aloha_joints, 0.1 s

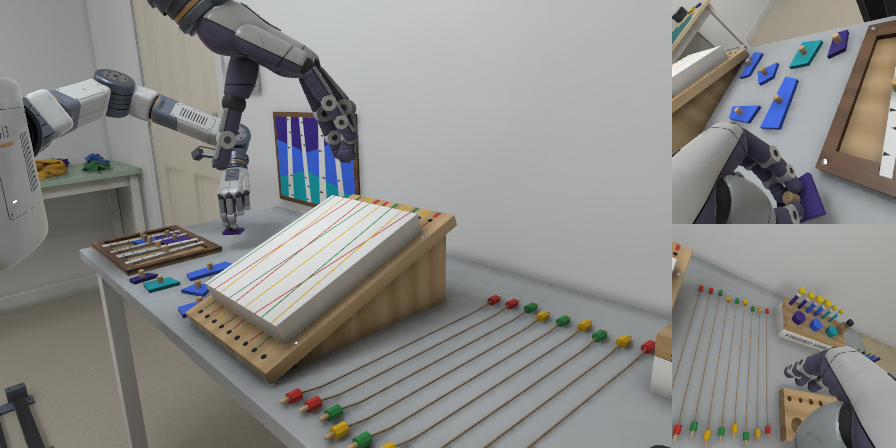R joints -2 115 19 111 102 -63 30, 490 -388 331, 0 0 -100, 100 0 0, 96, tips 15 -12 123, 21 106 124, 4 106 125, -13 107 122, -28 104 102. L joints -60 112 35 87 143 -70 -109, 452 402 62, 2 0 -100, 24 97 1, 6, tips 15 -35 124, 23 -56 125, 6 -56 125, -10 -41 64, -21 -39 58. Torso joints 617. Base. Camera 423 -898 397, 21 94 -27, 97 -24 -5
[-1.047, 1.958, 0.610, 1.522, 2.493, -1.229, -1.906, 0.06, 0.015, -0.035, 0.124, 0.023, -0.056, 0.125, 0.006, -0.056, 0.125, -0.010, -0.041, 0.064, -0.021, -0.039, 0.058, -0.029, 2.009, 0.324, 1.933, 1.776, -1.091, 0.526, 1.00, 0.015, -0.012, 0.123, 0.021, 0.106, 0.124, 0.004, 0.106, 0.125, -0.013, 0.107, 0.122, -0.028, 0.104, 0.102, 0.617, 0.000, 0.000, 0.000]

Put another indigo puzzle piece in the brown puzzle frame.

[-0.962, 1.959, 0.524, 1.661, 2.375, -1.393, -2.170, 0.02, 0.015, -0.037, 0.124, 0.024, -0.054, 0.125, 0.006, -0.055, 0.125, -0.010, -0.041, 0.064, -0.021, -0.039, 0.058, -0.029, 2.009, 0.324, 1.932, 1.776, -1.092, 0.525, 1.00, 0.015, -0.012, 0.123, 0.021, 0.106, 0.124, 0.004, 0.106, 0.125, -0.013, 0.107, 0.122, -0.028, 0.104, 0.102, 0.617, 0.000, 0.000, 0.000]
